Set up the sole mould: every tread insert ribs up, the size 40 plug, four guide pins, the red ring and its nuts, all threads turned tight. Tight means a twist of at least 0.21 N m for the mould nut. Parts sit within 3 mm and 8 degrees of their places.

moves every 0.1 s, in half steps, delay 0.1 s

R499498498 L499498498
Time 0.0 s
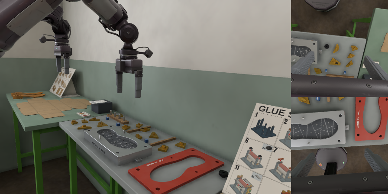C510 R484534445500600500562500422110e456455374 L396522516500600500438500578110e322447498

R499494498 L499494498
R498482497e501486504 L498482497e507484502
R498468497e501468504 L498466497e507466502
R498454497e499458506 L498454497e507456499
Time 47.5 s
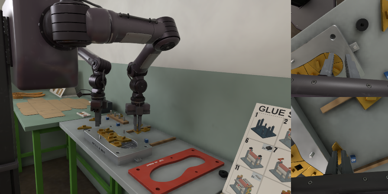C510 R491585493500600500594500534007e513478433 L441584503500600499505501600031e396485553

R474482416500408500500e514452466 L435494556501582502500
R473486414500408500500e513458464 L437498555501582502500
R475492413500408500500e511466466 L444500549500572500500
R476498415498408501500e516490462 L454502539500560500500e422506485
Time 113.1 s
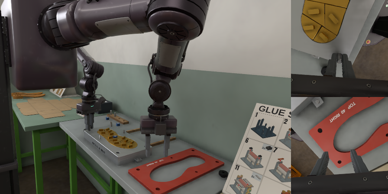C510 R510578411500600500599500513048e511478345 L433588497500600500439500421017e398485553

L498496497
L498484497
L498474501
L499468511
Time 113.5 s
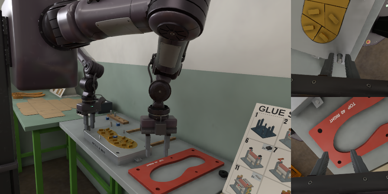C510 R510578412500600500599500513048e511478345 L433587497500600500439500421024e398485553

L501466524500498500500
L506470546500496500500
L510476571500494500508
L514482591500492500500
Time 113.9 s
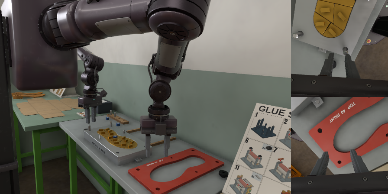C510 R510578411500600500599500513048e511478345 L434580503500600500440500420024e391480554

L516486604500490500500
L517490612500490500500e453484499
L518494613500490500500
L520498612500490500500
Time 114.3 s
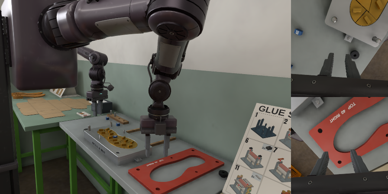C510 R510578412500600500599500513048e511478345 L438577525500600500446500416031e378476554

L518502610500490500500
L518502610502490499500
L518504610502490499500
L517506609502490499500
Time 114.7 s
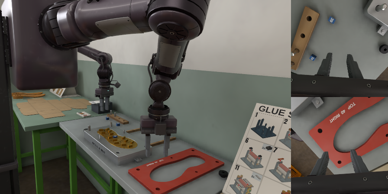C510 R510578412500600500599500513048e511478345 L443577550500600499453499412032e376476554

L516506607502490499500e541500501
L514506596500492500500e544498501
L514504578502494499500
L508504552503496500500
